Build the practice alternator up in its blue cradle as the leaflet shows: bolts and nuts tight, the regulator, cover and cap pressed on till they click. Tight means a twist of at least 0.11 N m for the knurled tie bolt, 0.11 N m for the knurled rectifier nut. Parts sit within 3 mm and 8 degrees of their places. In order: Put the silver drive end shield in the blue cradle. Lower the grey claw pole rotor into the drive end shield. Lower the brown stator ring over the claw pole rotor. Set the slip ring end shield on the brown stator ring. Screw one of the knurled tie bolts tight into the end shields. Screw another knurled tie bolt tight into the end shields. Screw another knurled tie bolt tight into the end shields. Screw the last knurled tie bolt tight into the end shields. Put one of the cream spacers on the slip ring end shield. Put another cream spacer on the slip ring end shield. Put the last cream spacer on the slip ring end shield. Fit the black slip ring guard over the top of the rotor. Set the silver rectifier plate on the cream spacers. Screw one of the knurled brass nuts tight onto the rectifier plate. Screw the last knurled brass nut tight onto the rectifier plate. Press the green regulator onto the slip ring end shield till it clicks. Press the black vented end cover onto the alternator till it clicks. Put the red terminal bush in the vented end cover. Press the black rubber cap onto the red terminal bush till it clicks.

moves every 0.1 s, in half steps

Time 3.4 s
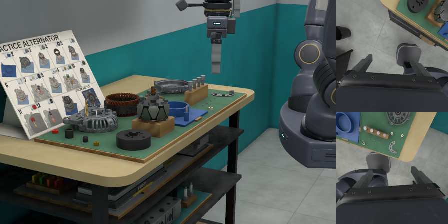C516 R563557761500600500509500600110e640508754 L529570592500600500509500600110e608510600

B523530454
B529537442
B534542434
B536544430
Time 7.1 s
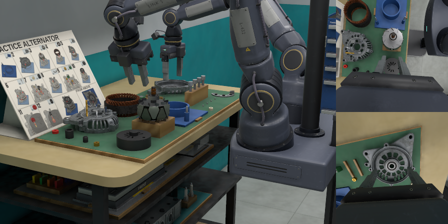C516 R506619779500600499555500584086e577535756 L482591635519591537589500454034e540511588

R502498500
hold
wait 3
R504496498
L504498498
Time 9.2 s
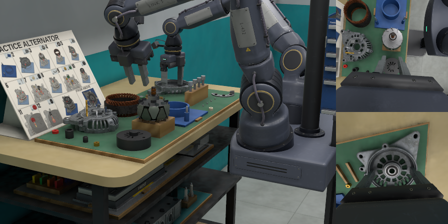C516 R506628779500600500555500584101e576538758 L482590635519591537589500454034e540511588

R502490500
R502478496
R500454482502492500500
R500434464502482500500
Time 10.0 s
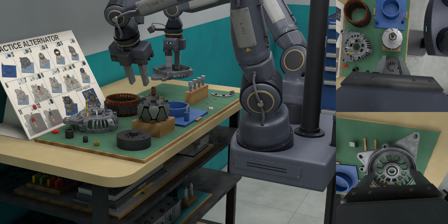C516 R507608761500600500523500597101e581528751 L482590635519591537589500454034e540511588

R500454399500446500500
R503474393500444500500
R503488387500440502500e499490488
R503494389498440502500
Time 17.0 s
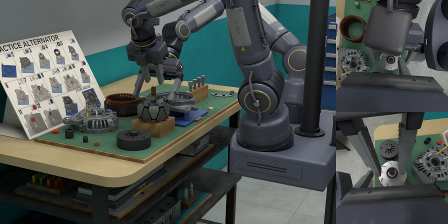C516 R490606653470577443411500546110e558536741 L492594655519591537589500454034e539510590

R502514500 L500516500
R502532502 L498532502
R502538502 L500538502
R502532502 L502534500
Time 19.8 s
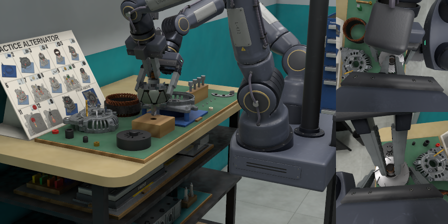C516 R491600653471577443411501546097e559536742 L492588655520591537589499454014e540510589

R508440519 L508438515
R517456542 L517454540
R526474565 L526472563
R534486581 L533484579
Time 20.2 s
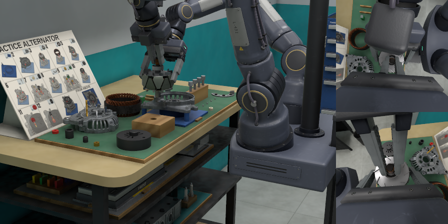C516 R494593663471577443411500546097e567533747 L495581665519591537589500454014e540510590

R536492586 L534490585
R537494590 L536492586
R537494588 L534492585
R536494586e562514545 L534492585
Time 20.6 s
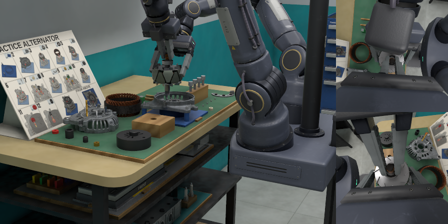C516 R502593682471577443411500546097e581534757 L503581684519591537589500454014e534510597

R533496579 L533494577
R528506563 L525504561
R520516548 L520514546
R511520525 L511520523
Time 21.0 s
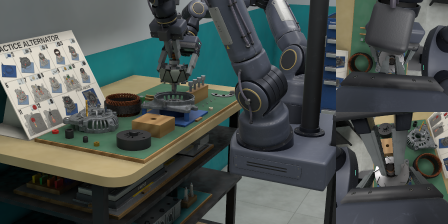C516 R506596695471577443411500546097e591537764 L508584697519591537589500454014e529512605

R505520509 L505518507
R504512500 L502510498
hold
hold
R502492500
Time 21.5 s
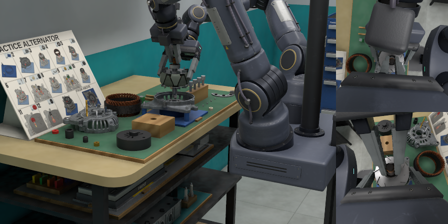C516 R507599695471577443411500546097e591538765 L508587698519591537589500454014e528512607

R502494500 L502492498
R502502498 L500500496
R500508498 L500506496
R500508498 L500506496
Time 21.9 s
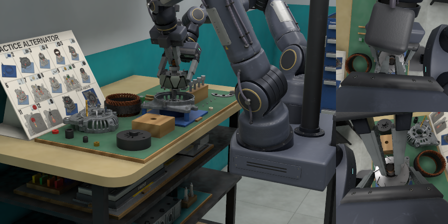C516 R506601695471577443411500546097e591539765 L507589698519591537589500454014e527512607

R502502498 L502502496
R502498500
R502496500 L500494498
L500494498
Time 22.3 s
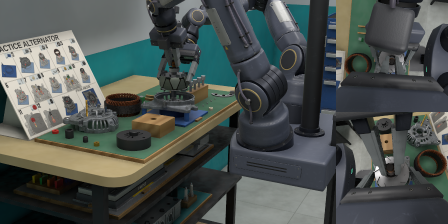C516 R506602695471577443411500546097e590539766 L507590697519591537589500454014e527512607

R502496498 L502494496
R504496498 L504494496
R506496497 L505494495
R506496499 L506494497
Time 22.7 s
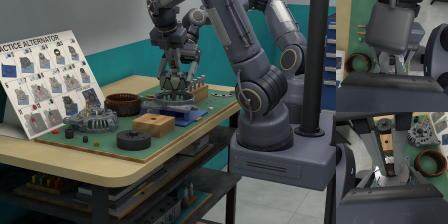C516 R506602695471577443411500546097e590539766 L508590697519591537589500454014e527512607

R504496502 L504494500
R502496504 L500494502
R500496504
R498496500 L498494498
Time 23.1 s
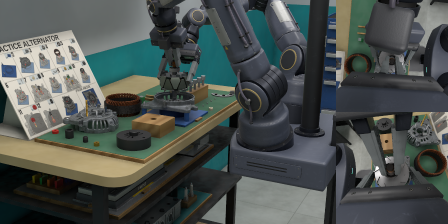C516 R506602695471577443411500546097e590539766 L508590698519591537589500454014e527512607

L498496496
R500496496 L499496494
R502498496
R504500496 L501500494
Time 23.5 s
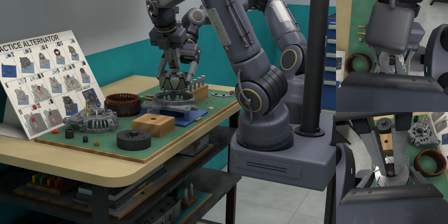C516 R506602695471577443411500546097e590539765 L507590698519591538589500454014e527512607

R504504498 L504502496
hold
L502502498
hold
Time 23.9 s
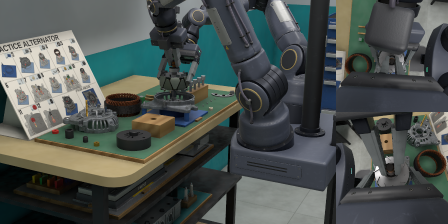C516 R506602695470577443411500546097e590539766 L507590697519591538589500454014e527512607

hold
R502500498 L500498496
R500496498 L498494496
L499494494
R502494496 L501494494
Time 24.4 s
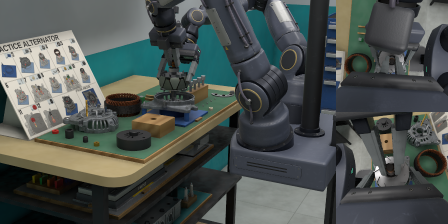C516 R506602695471577443411501546097e590539765 L507590697520591538589499454014e526513607

R505496495 L505494493
L505494495
R506494501 L506494499
R504490504 L504490502
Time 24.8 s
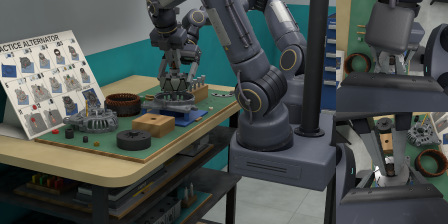C516 R507603695471577443411500546097e590539766 L508590697519591537589500454014e527512607

R502492504 L502490502
R500492504 L498492502
R498492502 L496492500
R496494500 L496492496
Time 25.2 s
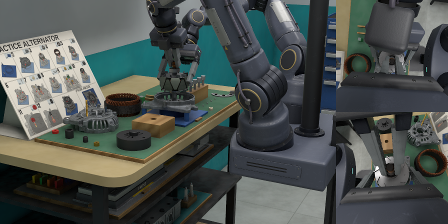C516 R506603695471576442411501546097e590539766 L507590698520591537589499454014e526513608

R498494496 L497492494
R500494496 L499492494
R502496498 L502494496
R504498500 L504498498
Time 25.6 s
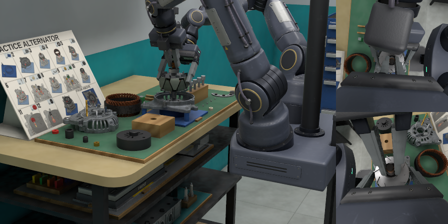C516 R506603695471577443411501546097e590539766 L507591697520591537589499454014e526513607

R504498500
hold
L504492498502500500500
hold
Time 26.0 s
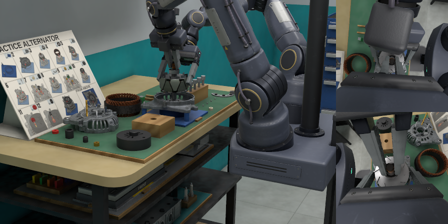C516 R506604695471577443411500546097e590539766 L507591697519591537589500454014e526513607

hold
L502492498
hold
hold
R502492498
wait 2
R502508498 L502506498
R502522498 L502522498
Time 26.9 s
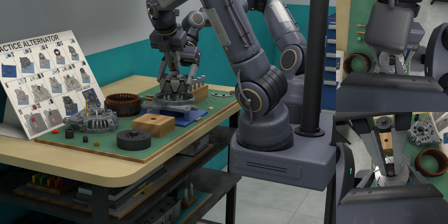C516 R506606695471577443411500546097e589540766 L507593697519591538589500454014e526513607

R502528498 L502528498
R502522498 L502522498
R502516498 L504516498
R502510498 L502510498
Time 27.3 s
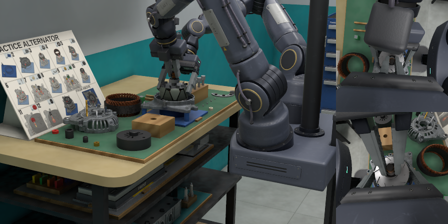C516 R506612695471577443411500546097e587542767 L507599697519591538589500454014e524514609

R502502498 L502502498
hold
hold
L502492496
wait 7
R502500496498500500514 L502498498500500500520
hold
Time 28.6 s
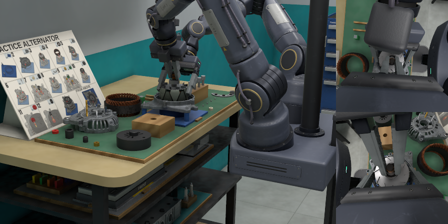C516 R506612695471577443411500546097e587542767 L507600697519591538589500454014e524514609

hold
R502500496500500500500
hold
hold
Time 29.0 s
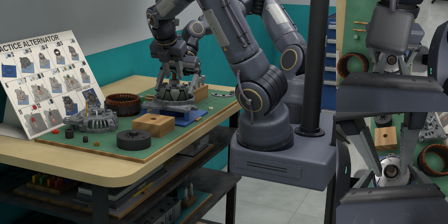C516 R506612694471577443411500546110e587543767 L507600697519591538589500454034e524514609

R504496504 L500496496
R510480515 L494482485
R515468522 L487466475
R512476515 L482460480498500500500
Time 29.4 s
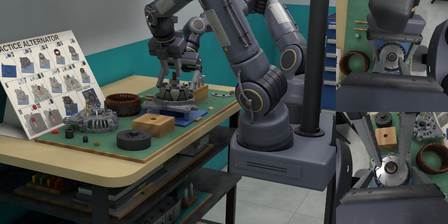C516 R508609697471577443411500546110e591541767 L506596695519590538589500454034e525513606

R504486504 L469466492496502502516
R500470500 L441490495493504505500
R498444500 L416512492489504507500
R494426503502500498500 L410528489487504508500
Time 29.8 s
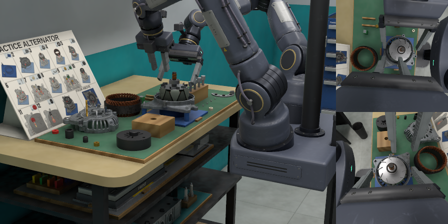C516 R508602698471577443411500546110e593539766 L494593693517593533588500452039e521515609

R485424510507502495460 L408536491489504507500
R455446528517504490460 L410540491489504507500
R427476545526504485460 L410540491489504507500
R414508555534504480460 L406542491489504507500
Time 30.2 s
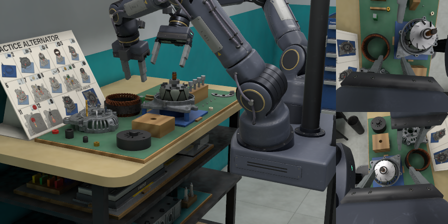C516 R498591704475585453412501548090e586534760 L474602691514596524586500449050e511523617

R418532554534506480460e395524464 L412540490489504507500
R424554551532506482500 L422540491489504507500
R433572546529506487500 L437538493493504505500
R442578539525506489500 L463534496496502504500
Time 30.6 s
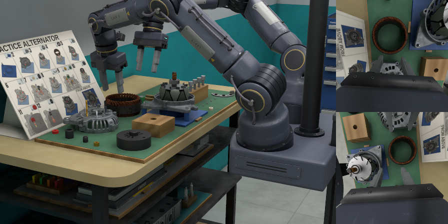C516 R482601715486596474414502552050e565540752 L456611689511598516584499446050e502532625

R451574532521504491500 L484530498
R470562522515502494500 L498516498498500502500
R487546512
R498522504
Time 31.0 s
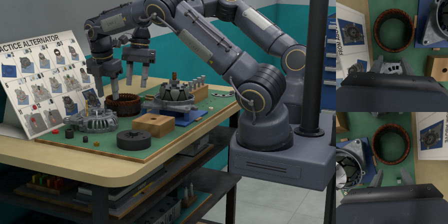C516 R474614720491598485415500553050e555546748 L454615689510598514584500446050e501534626

hold
R502500500
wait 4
R502500500
hold
hold
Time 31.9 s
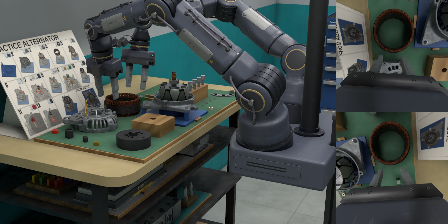C516 R474615721490598485415500553050e555547748 L454615689509598515584500446050e501534626

R502500500 L502502500
R502516500 L502518502
R502536498 L504536504
R502544498 L504544502
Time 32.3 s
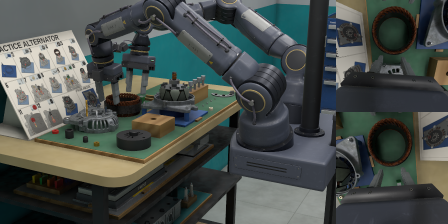C516 R474621720491598485415500553050e555548749 L454620690509598515584500446050e500536627

R502542498 L502542502
R499528494 L504530504
R495516489 L509516509
R492504485e485514494 L512504513
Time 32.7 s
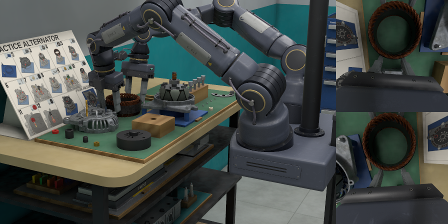C516 R473626719491598485415500553050e553551749 L455626691509599514584500446051e498538628

R492500483 L512500515
R489498477500498500500 L517500522502502500500
R485498472498498502500 L519500528
L520500530
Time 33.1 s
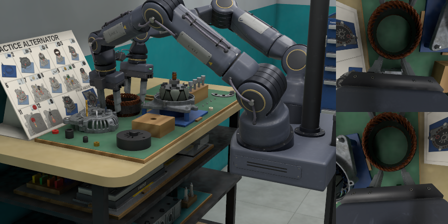C516 R473626719493599488415501552051e551552747 L455626691508599512584500446051e499538630

hold
hold
R486492469493500507500 L522494530
R486484469493498507500 L522484530
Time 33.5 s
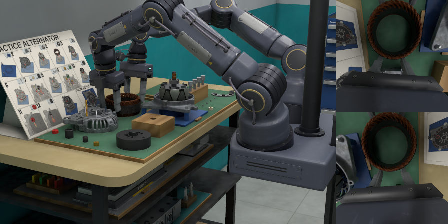C516 R473626719494599489415501552051e550552747 L455626691507599511584500446051e499538630

R486466469 L522468530
R488446469 L523448527
R490428469 L525430527
R491418471 L524420529
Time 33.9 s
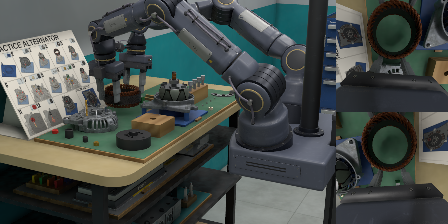C516 R472617719494599489414500552051e551549745 L455616691507599511585500447051e501535629

R489412471 L522416530
R488410469 L523414527
R490412469 L523414527
R492412471e500486486 L526414529
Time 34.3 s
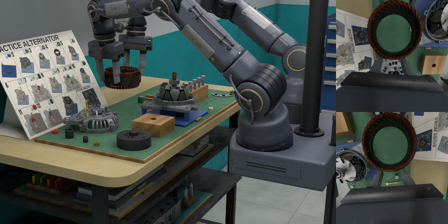C516 R472600719494599489414500552051e553543742 L455600691507599511585500447051e504531628

R502414468e507484489 L536414528
R516420464e517476494 L549420522
R539432459 L573434518
R559450457 L594450515
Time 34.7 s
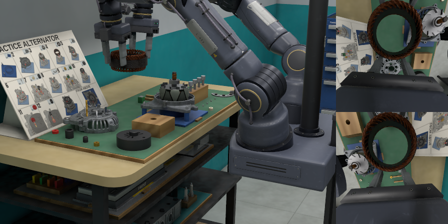C516 R480587718494599490415500552051e558537742 L462587689507599510585500447051e510525625

R573470455 L608470513
R577482453 L610482511
R577488453 L612490511
R577488453 L610490511
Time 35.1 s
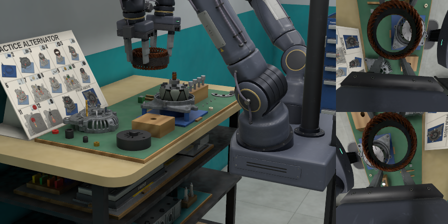C516 R498585714494599490415500552051e574528746 L481585686507599510585500447051e520517617

R577490453 L612490511
R571490453e565476506 L604490510
R553502455 L588502514
R534516462 L569516518
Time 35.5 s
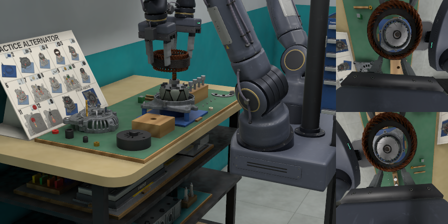C516 R514587711494599490415500552051e589522747 L496587683507599510585500447051e528512610

R512528464 L547530523
R496532468 L531534526
R488530469 L523532527
R488522469 L523522527
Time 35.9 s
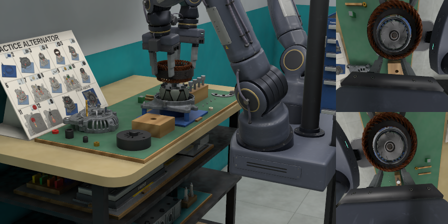C516 R516596711494599490415501552051e590522748 L498596683507599510584499446051e527512610

R488508469 L523508527
hold
hold
hold
R486496469 L521496526
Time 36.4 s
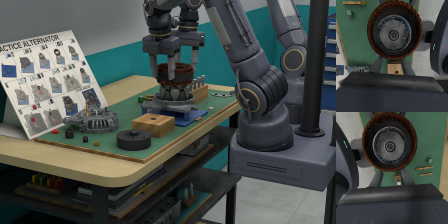C516 R516597711494599490415501552051e589522748 L498597683507599510584499446051e527513610

R486502467 L521504526
R486512469 L521514526
R486516469 L521518528
R486520469 L521522528
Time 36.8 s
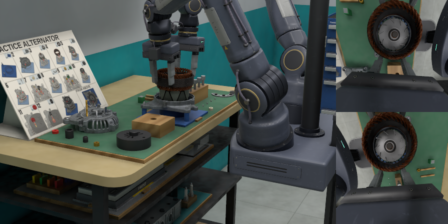C516 R516602711494599490415501552051e588523749 L498602683507599510584499446051e526513611

R486522469 L521524528
R486524469 L521526528
R486524469 L521524528
R486518469 L521520526
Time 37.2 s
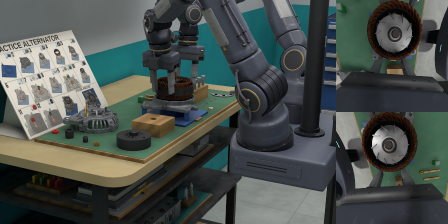C516 R516610711495599490415501552051e586525750 L498609683507599510584499446051e523514613

R486512469 L521514526
R484506470 L519508528
R482498470 L517500528
R484492470 L519494526
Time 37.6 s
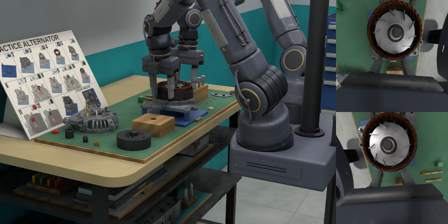C516 R516613711495599490415501552051e584526750 L498613682507599510584499446051e522515614

R486490467
R488490469 L523490525
R488490469 L523492527
R489490471 L524492529
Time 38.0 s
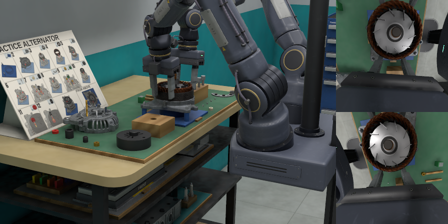C516 R516613710494599490415500552051e584526750 L498613682507599510584499446051e522515614

R489490473
R487490473 L522492532
R485490474
R483490474 L520490530
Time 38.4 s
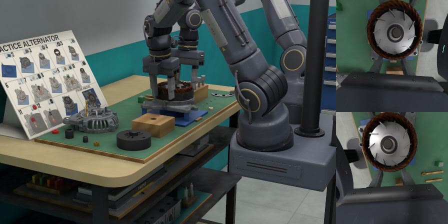C516 R516613711494599490415501552051e584526751 L498613683507599510584499446051e522515615

R483490472 L517490528
R482490468
L519492524
R486492469 L521494526
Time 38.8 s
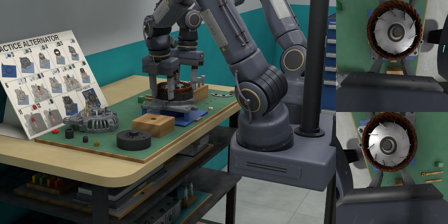C516 R516613711495599490415501552051e584526751 L498613682507599510584499446051e522515615

R489494471 L523494527
R489496471 L524496529
R487496471 L522498530
hold
hold
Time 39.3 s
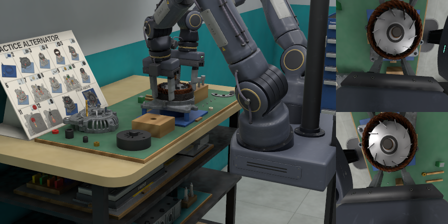C516 R516614711494599490415500552051e584526751 L498614682507599510584499446051e521515615

R492494481 L514496518
R497494488e512506515 L509494509
R504492500 L502494500
R509490507 L497492490
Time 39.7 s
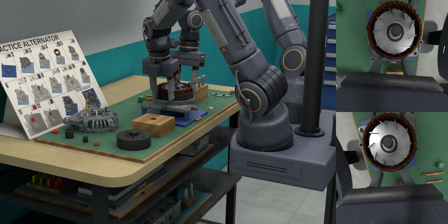C516 R516614711492599487414500552050e586527752 L498614682509599513584500446051e521515613

R512486513 L494486487
R509480511 L494478487
R505462505 L495460493
R505448507500500500480 L493446495500496500474
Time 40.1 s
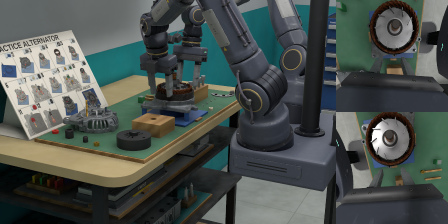C516 R518609713491598485414500551050e591525752 L497609680509598515584500446050e523514610

R516456536504500498500 L464452486494470497500
R531476573508500497500 L430466474489440495500
R540494596507500495500 L405482465487420495500
R544504601509500493500 L397492460485412496500
